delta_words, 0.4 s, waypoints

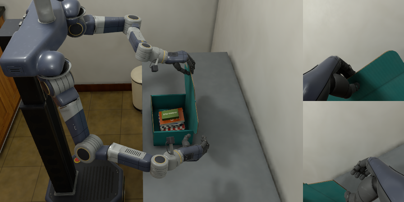R 183 1012 836, 23 26 94, 97 0 -24, 43, tips 15 18 124, 21 77 125, 4 76 125, -12 77 122, -28 79 109. L 175 889 1127, 58 81 1, -81 58 -2, 0, tips 15 -37 124, 21 -52 125, 4 -52 125, -12 -52 122, -28 -57 110. Base. Camera 2044, 0 69 72, 100 0 0

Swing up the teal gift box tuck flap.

R right 1 near 1 open 1t500500500i500500500m500501500r500500500l500500500 L left 8 down 3 tipaway 1 tipright 10 close 1t501490497i500504499m500501500r500503499l502504499 B500500500
